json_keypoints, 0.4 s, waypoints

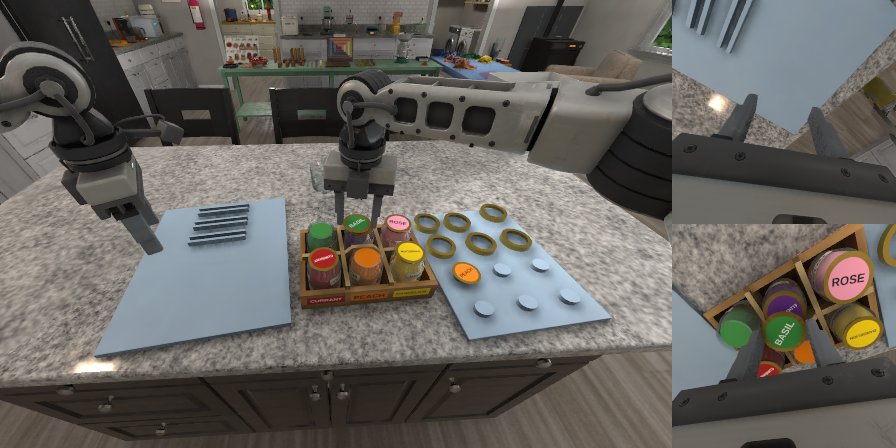R 486 30 116, -1 -1 -100, -1 -100 1, 51. L 363 342 154, 0 0 -100, -76 -65 0, 62. Base. Head 9 42. Camera 123 13 427, 74 12 -67, 16 -99 0
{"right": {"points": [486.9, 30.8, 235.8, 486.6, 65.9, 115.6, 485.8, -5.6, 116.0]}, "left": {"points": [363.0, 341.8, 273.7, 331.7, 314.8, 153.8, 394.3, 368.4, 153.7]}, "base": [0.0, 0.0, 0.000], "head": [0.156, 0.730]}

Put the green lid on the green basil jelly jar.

{"right": {"points": [484.1, 97.1, 236.6, 484.1, 130.0, 116.7, 484.0, 64.4, 116.6]}, "left": {"points": [363.2, 341.8, 273.5, 331.9, 314.7, 153.6, 394.5, 368.3, 153.5]}, "base": [-0.2, 0.0, 0.000], "head": [0.158, 0.730]}
